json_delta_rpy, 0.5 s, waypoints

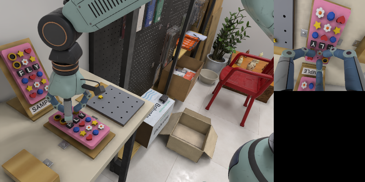R 456 377 51, -1 0 -100, -3 100 0, 22, tips 0 -20 133, 16 9 133, -17 10 132. Base. Camera 71 549 464, 52 -60 -60, -67 -73 15

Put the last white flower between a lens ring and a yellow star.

{"arm": {"position": {"x": 38.8, "y": -110.9, "z": -4.4}, "rotation": {"roll": 0.0, "pitch": 0.3, "yaw": -29.0}, "grip": 0.18, "thumb": {"thumb_x": 0.0, "thumb_y": -0.6, "thumb_z": 0.0}, "index": {"index_x": 2.4, "index_y": 1.3, "index_z": 0.0}, "middle": {"middle_x": -0.9, "middle_y": 0.5, "middle_z": 0.0}}, "base": {"forward": -0.1, "left": -0.1, "turn_left": 0.0}}
